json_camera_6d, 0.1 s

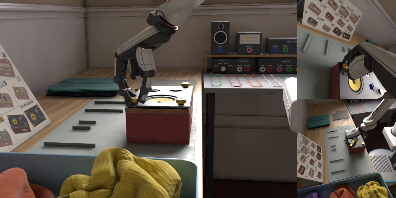R -33 -9 967, 2 97 22, -83 -11 55, 16, tips 21 48 176, 34 85 177, 9 86 177, -14 57 90, -30 56 80. Base. Camera 347, -2 -97 -23
{"arm": {"position": [-0.033, -0.009, 0.967], "rotation": [-0.563, 0.196, -0.803, -0.826, -0.111, 0.552], "gripper": 0.016, "thumb": [0.021, 0.048, 0.176], "index": [0.034, 0.085, 0.177], "middle": [0.009, 0.086, 0.177], "ring": [-0.014, 0.057, 0.090], "little": [-0.030, 0.056, 0.080]}, "base": [0.000, 0.000, 0.000]}

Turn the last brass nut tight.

{"arm": {"position": [-0.034, -0.009, 0.967], "rotation": [-0.822, 0.143, -0.552, -0.570, -0.174, 0.803], "gripper": 0.001, "thumb": [0.024, 0.071, 0.168], "index": [0.032, 0.075, 0.173], "middle": [0.009, 0.078, 0.173], "ring": [-0.014, 0.057, 0.086], "little": [-0.029, 0.057, 0.078]}, "base": [0.000, 0.000, 0.000]}
